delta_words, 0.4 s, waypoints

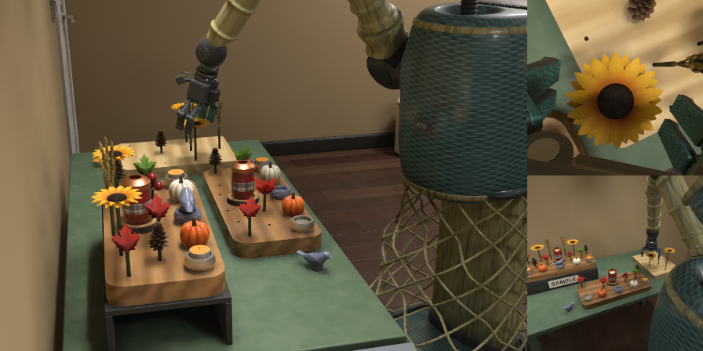R -202 603 2009, -24 96 13, 45 -1 89, 112. Camera 746, 0 35 94, 100 0 0

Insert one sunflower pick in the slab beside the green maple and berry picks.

R right 0 ccw 1 close 40
